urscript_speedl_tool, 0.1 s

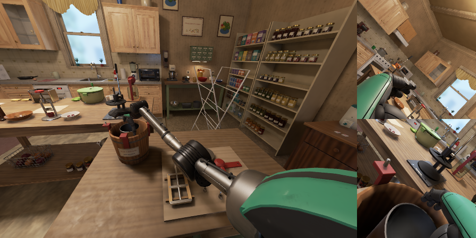R -277 367 603, -15 98 14, -61 -20 76, 96, tips 15 -26 116, 21 119 116, 4 120 117, -12 120 114, -29 116 93. L -526 127 152, -5 -9 99, 96 25 7, 96, tips 15 12 123, 21 -106 124, 4 -106 125, -13 -107 122, -28 -104 102. Base. Head -36 23. Camera 1371, 1 45 89, 100 -3 0

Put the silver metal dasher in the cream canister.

speedl(in_tool([0.001, 0.033, -0.148, -0.17, 0.01, -0.01]), a=5) # right
rq_move(0) # right
set_thumb([0.000, 0.000, 0.000]) # right
set_index([0.000, 0.000, 0.000]) # right
set_middle([0.000, 0.000, 0.000]) # right
set_ring([0.000, 0.000, 0.000]) # right
set_little([0.000, 0.000, 0.000]) # right
speedl(in_tool([0.000, 0.000, 0.000, 0.00, 0.00, 0.00]), a=5) # left
rq_move(0) # left
set_thumb([0.000, 0.000, 0.000]) # left
set_index([0.000, 0.000, 0.000]) # left
set_middle([0.000, 0.000, 0.000]) # left
set_ring([0.000, 0.000, 0.000]) # left
set_little([0.000, 0.000, 0.000]) # left
set_base([0.000, 0.000, 0.00])
set_head([0.00, 0.00])
